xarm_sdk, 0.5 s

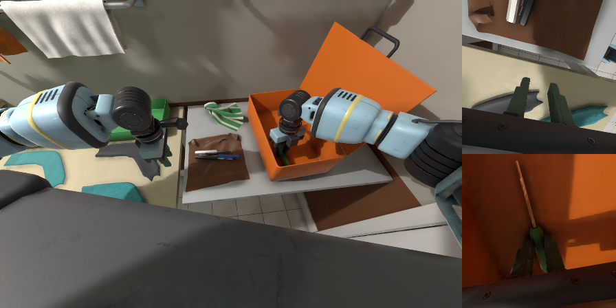R 538 -133 800, -14 -8 -99, 48 -88 1, 17. L 403 259 873, 1 0 -100, -96 -29 0, 29. Base. Head 9 57. Camera 178 11 1308, 53 9 -84, 16 -99 0
right.set_servo_cartesian([537.9, -132.8, 800.2, 179.6, 9.3, 28.5])
right.set_gripper_position(130)
left.set_servo_cartesian([402.7, 259.3, 873.4, -179.8, -0.3, -73.3])
left.set_gripper_position(220)
base.move(0.0, 0.0, 0.0)
head.move(9.3, 57.2)

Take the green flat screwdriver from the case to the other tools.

right.set_servo_cartesian([538.6, -131.2, 840.4, 179.5, 9.3, 28.5])
right.set_gripper_position(61)
head.move(9.2, 57.2)
